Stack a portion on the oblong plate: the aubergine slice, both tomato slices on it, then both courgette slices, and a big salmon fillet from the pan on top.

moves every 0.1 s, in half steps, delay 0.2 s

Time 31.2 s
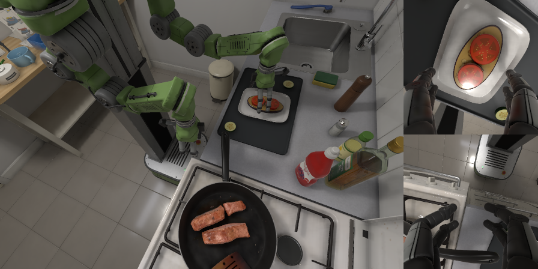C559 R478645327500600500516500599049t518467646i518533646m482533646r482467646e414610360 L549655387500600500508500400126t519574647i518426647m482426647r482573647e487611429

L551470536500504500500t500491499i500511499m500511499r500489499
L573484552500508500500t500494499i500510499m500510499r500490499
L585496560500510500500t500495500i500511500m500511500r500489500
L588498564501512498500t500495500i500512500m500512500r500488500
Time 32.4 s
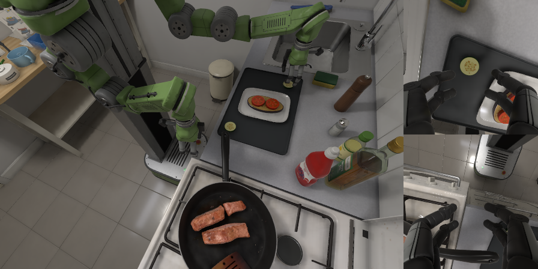C559 R478645327500600500516500599049t518467646i518533646m482533646r482467646e414610360 L587654413499600500491500400062t519544646i518466635m482466634r482533634e513599434

L498500499r500499498
L498500499t500497496
Lt500497498i500501500m500501500r500499500
Lt500500502i500502499m500502500r500498500
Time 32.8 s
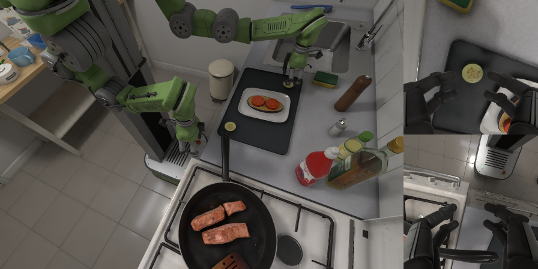C559 R478645327500600500516500599049t518467646i518533646m482533646r482467646e414610360 L588658414500600500491499400051t519535635i518468631m482468630r482532631e514601434

Lt500501501i500500499m500499500r500501500
Lt500499499i500500499m500501500r500499500
Lt500498496i500499500m500499500r500501500
Lm500499500
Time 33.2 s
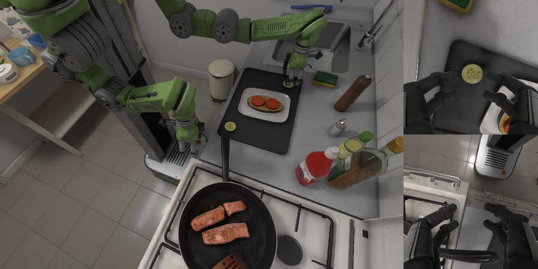C559 R478645327500600500516500599049t518467646i518533646m482533646r482467646e414610360 L588658414500600499491499400047t519532632i518469630m482469630r482531630e514601434

L496498501
hold
L498496499
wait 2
L497500501
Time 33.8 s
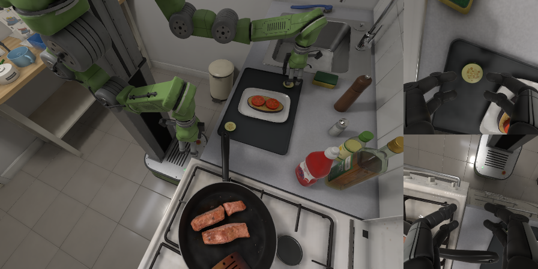C559 R478645327500600500516500599049t518467646i518533646m482533646r482467646e414610360 L588658414500600499491499400047t519532631i518469630m482468630r482532630e514602434

L500508500
L504522495
L504534493
L504542495
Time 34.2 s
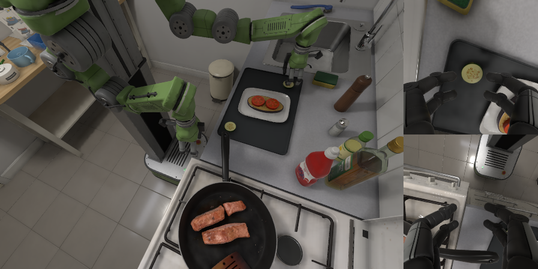C559 R478645327500600500516500599049t518467646i518533646m482533646r482467646e414610360 L588659414500600500491500400047t519532631i518469630m482468630r482532630e514602434

L501540498
L500530500
L497516501
hold
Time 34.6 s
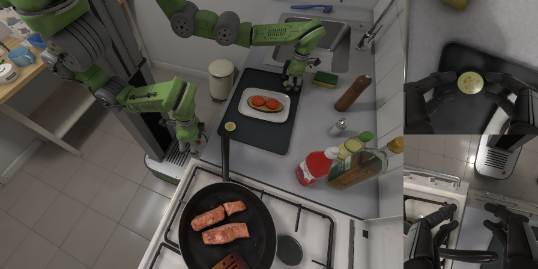C559 R478645327500600500516500599049t518467646i518533646m482533646r482467646e414610360 L590667413499600500491500400047t519532631i518469630m482468630r482532630e515604434

Li500499501
hold
hold
Lt500495500i500505501m500505501r500495501
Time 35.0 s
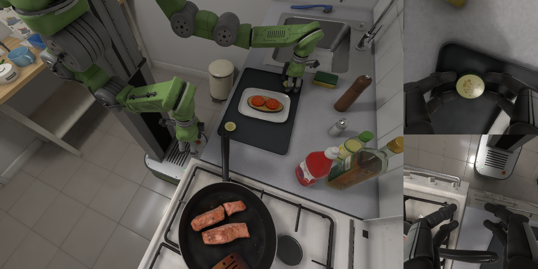C559 R478645327500600500516500599049t518467646i518533646m482533646r482467646e414610360 L590669413500600500491500400047t519532631i518469630m482468630r482531630e515605434

Lt500490500i500511501m500511501r500489501
Lt500490500i500512500m500512500r500488500
Lt500499500i500501500m500501500r500499500
Lt500500499i500500499m500500499r500500499
Lr500500499
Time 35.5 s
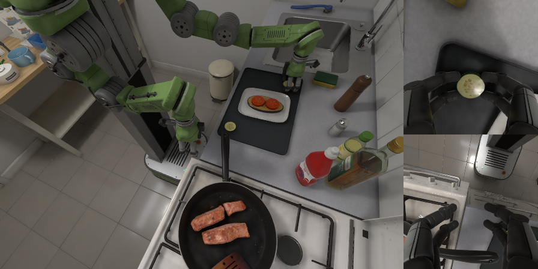C559 R478645327500600500516500599049t518467646i518533646m482533646r482467646e414610360 L590668413500600500491500400032t519524631i518476631m482475631r482525631e515605434

hold
Lt500499500
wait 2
L497484501
L496462501
L491434490500504500500
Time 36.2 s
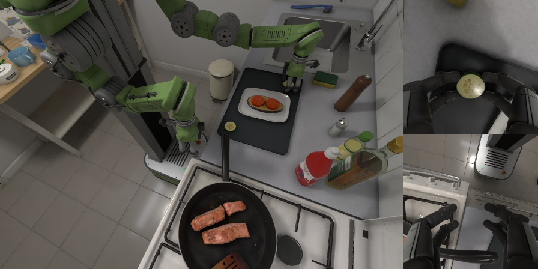C559 R478645327500600500516500599049t518467646i518533646m482533646r482467646e414610360 L590669413500600500491500400035t519525630i518475630m482474630r482526630e515605434

L478422478502506501500
L457438454502510501500
L440464433500512500500
L429486421499514502500
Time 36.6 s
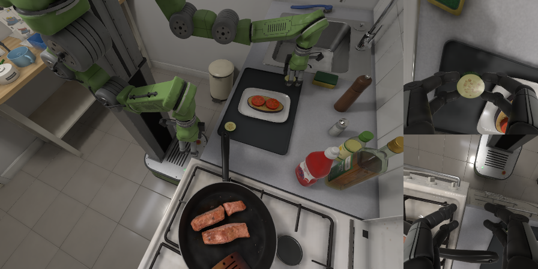C559 R478645327500600500516500599049t518467646i518533646m482533646r482467646e414610360 L587656410501600500488500401035t519525631i518474630m482474630r482526630e514601433

L430494419501514503500
L428500419501514503500
L433502424500512500500
L443506438
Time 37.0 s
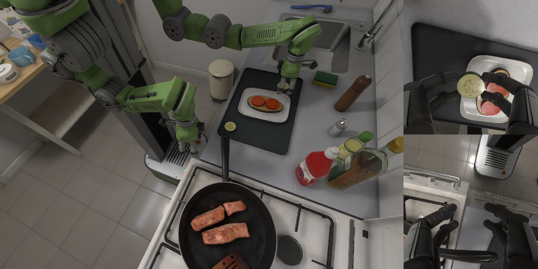C559 R478645327500600500516500599049t518467646i518533646m482533646r482467646e414610360 L574653394500600500479500402035t519525631i518474630m482474630r482526630e505602427

L456508456499504502500
L475506475
L491502490
L498500499
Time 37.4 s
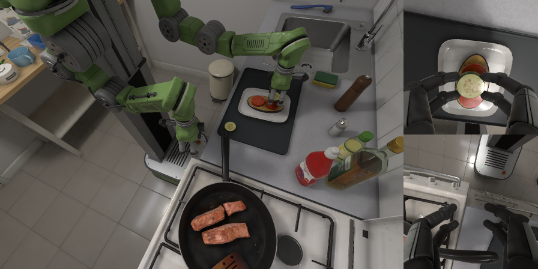C559 R478645327500600500516500599049t518467646i518533646m482533646r482467646e414610360 L563655382500600500474500404035t519525631i518474630m482474630r482526630e499605423

hold
hold
L497498501
hold
hold
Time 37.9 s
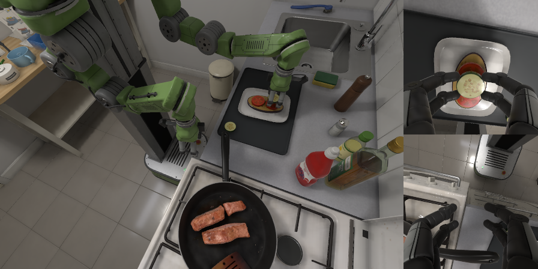C559 R478645327500600500516500599049t518467646i518533646m482533646r482467646e414610360 L563655382500600500474500404035t519525631i518474630m482474630r482526630e499605422

L500512500
L503524499
L501528498
L500524500
L497514501
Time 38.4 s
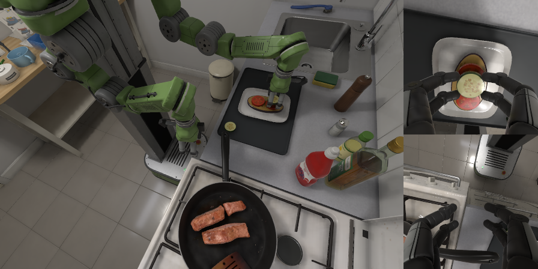C559 R478645327500600500516500599049t518467646i518533646m482533646r482467646e414610360 L563657381500600500474500404035t519525631i518474630m482474630r482526630e499606422

hold
hold
hold
L499496502t500501500i500499500m500499500r500501500
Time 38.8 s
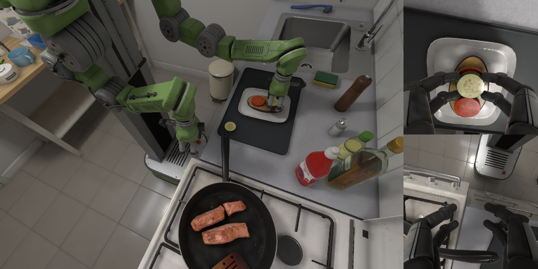C559 R478645327500600500516500599049t518467646i518533646m482533646r482467646e414610360 L563661381500600500474500404035t519525631i518474630m482474630r482526630e499608422

L499494502t500504500i500496500m500496500r500504500
L497490501t500506500i500494500m500494500r500506500
L494476500t500506500
L487462496
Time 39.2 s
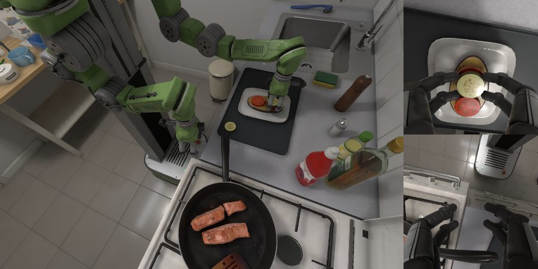C559 R478645327500600500516500599049t518467646i518533646m482533646r482467646e414610360 L564660381500600500474500404039t519527631i518472630m482472630r482528630e499607422

L463456483500502500500
L437462473
L417478464500504500500
L407490458500504500500
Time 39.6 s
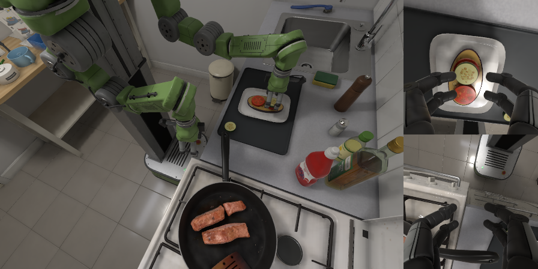C559 R478645327500600500516500599049t518467646i518533646m482533646r482467646e414610360 L559653379500600500473500404048t519532631i518468630m482468630r482532630e497605422

L401498456502506501500
L403500455501506503500
L403502455499506502500
L403502457499506502500
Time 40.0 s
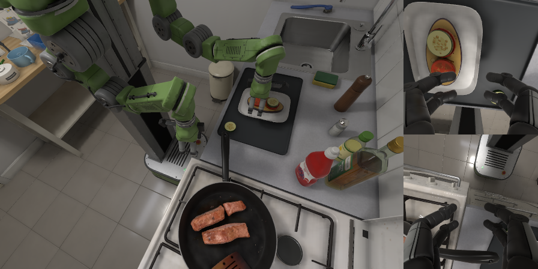C559 R478645327500600500516500599049t518467646i518533646m482533646r482467646e414610360 L540651370501600500470500405048t519532631i518468630m482468630r482532630e486607421

L404508459
L413514462499504502500
L436528472
L463534485499502502500
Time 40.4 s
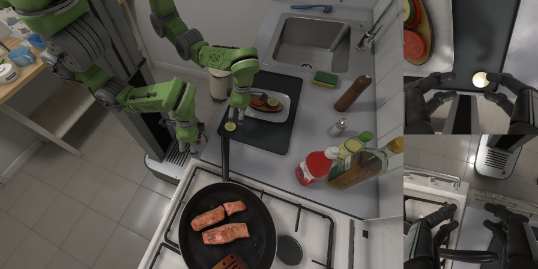C559 R478645327500600500516500599049t518467646i518533646m482533646r482467646e415610360 L521652361501600500467500406048t519532631i518468630m482468630r482532630e477609421

L485526495
L494510498
L497502501
hold
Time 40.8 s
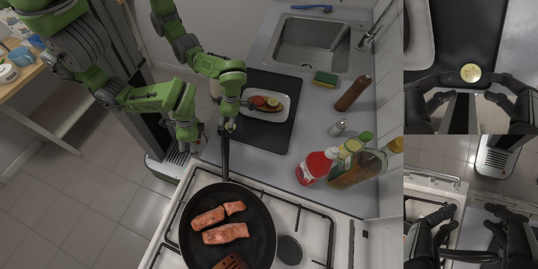C559 R478645327500600500516500599049t518467646i518533646m482533646r482467646e415610360 L514658357500600500465500406048t519532631i518468630m482468630r482532630e474613421

hold
L499500502
hold
hold
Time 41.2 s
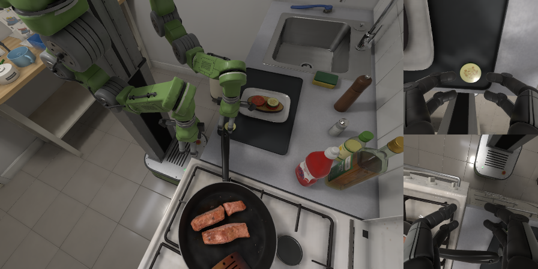C559 R478645327500600500516500599049t518467646i518533646m482533646r482467646e415610360 L514658357500600500465500406048t519532631i518468630m482468630r482532630e474613421

L499498502
hold
hold
L499498504
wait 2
L499500502
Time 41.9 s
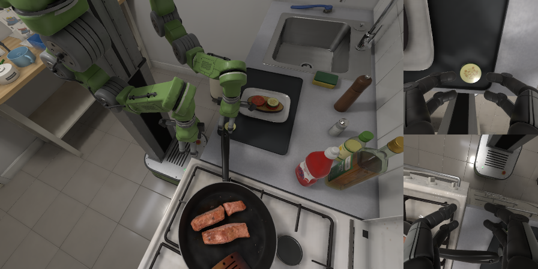C559 R478645327500600500516500599049t518467646i518533646m482533646r482467646e415610360 L514658357500600500465500406048t519532631i518468630m482468630r482532630e474613421

hold
L502506501t500499501i500502500m500502500r500498500
L506520500
L506536500
L504546501t500499499
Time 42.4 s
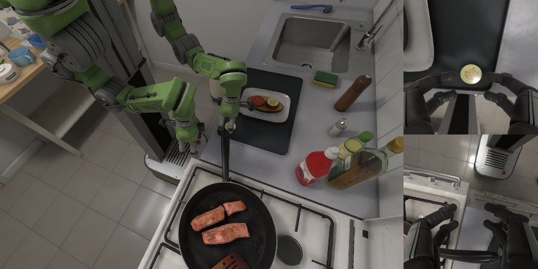C559 R478645327500600500516500599049t518467646i518533646m482533646r482467646e415610360 L515659357500600500465500406047t519532631i518469630m482469630r482531631e474614421

L501540503i500499500m500500501r500501500
L501530504m500499500r500501500
L499516504
L499506504
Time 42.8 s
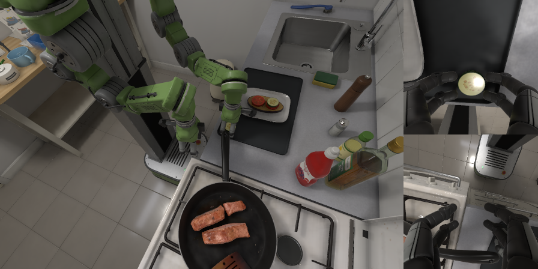C559 R478645327500600500516500599049t518467646i518533646m482533646r482467646e415610360 L516668357500600500465500406045t519531630i518470630m482470631r482530631e474617421

hold
Lt500500501
hold
Lt500493500i500505500m500505500r500494500
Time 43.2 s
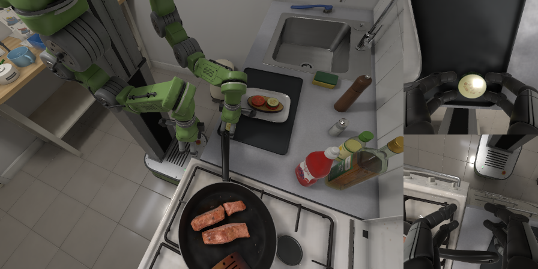C559 R478645327500600500516500599049t518467646i518533646m482533646r482467646e415610360 L516668357500600499465499406046t519531630i518469630m482469630r482531631e474619421

Lt500488500i500511500m500511500r500489500
Lt500491500i500508500m500509500r500492500
Lt500501500i500501500m500501500r500500499
Lt500502499i500500499m500500499r500500499
hold
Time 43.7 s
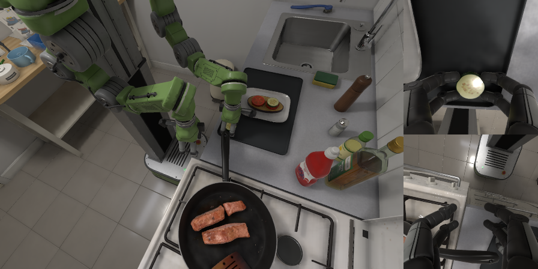C559 R478645327500600500516500599049t518467646i518533646m482533646r482467646e415610360 L516668358500600499465499406032t519523631i518475631m482474631r482525631e474619421

Lt500499500
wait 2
L497482503
L501458504
L511432512m500501500
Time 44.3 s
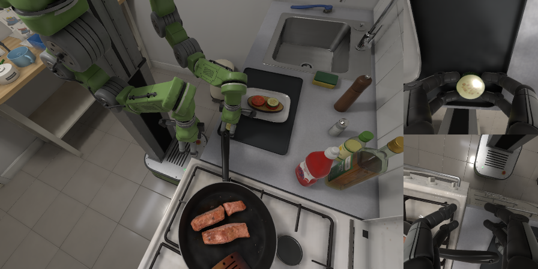C559 R478645327500600500516500599049t518467646i518533646m482533646r482467646e415610360 L516669357500600499465499406035t519525630i518474630m482473630r482526630e474619421

L525422525
L548440546
L567468563
L579490573
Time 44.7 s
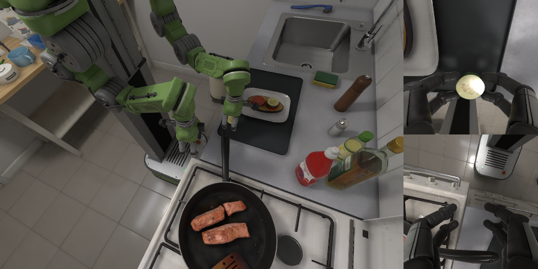C559 R478645327500600500516500599049t518467646i518533646m482533646r482467646e415610360 L518657360500600499465499406035t519525631i518474630m482473630r482526630e475613422

L582496576
L582500576
L577500572
L562504561
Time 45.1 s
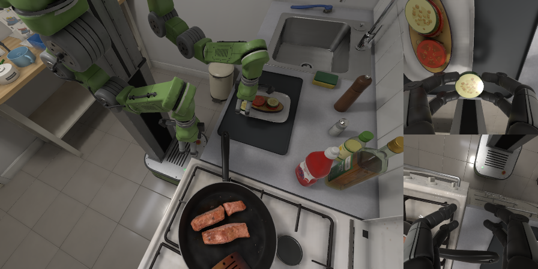C559 R478645327500600500516500599049t518467646i518533646m482533646r482467646e415610360 L533653373499600499465499406035t519525631i518474630m482473630r482526630e480610426

L546508545
L525508525
L509500510
L501500503
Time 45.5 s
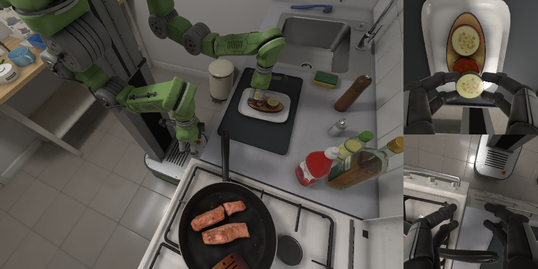C559 R478645327500600500516500599049t518467646i518533646m482533646r482467646e414610360 L547655386499600499465499406035t519525631i518474630m482473630r482526630e485609429

hold
hold
L497498501
hold
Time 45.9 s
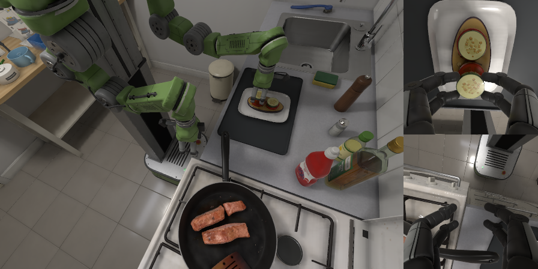C559 R478645327500600500516500599049t518467646i518533646m482533646r482467646e414610360 L548655387500600500465500406035t519525631i518474630m482473630r482526630e486609429

hold
L500512500
L501524498
L501528498
L500522500
L499514502
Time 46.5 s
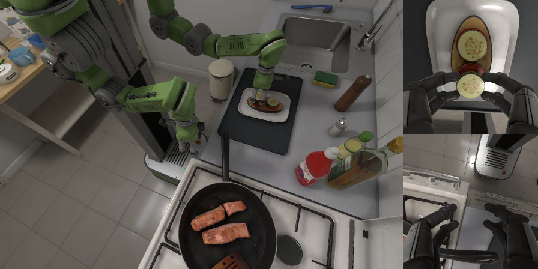C559 R478645327500600500516500599049t518467646i518533646m482533646r482467646e414610360 L548657387500600500465500406035t519525631i518474630m482473630r482526630e486610429

hold
hold
hold
hold
